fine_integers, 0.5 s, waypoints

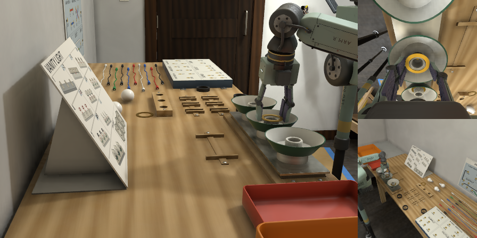R 536 123 940, -4 -20 -98, 99 -17 0, 55. Base. Camera 1029 1040 1253, -24 -92 -31, -97 25 1
53553,12278,94041,22940,19413,-2382,5499,0,0,0

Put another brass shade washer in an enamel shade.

53569,12092,92400,23514,19948,-1478,5143,21,18,1
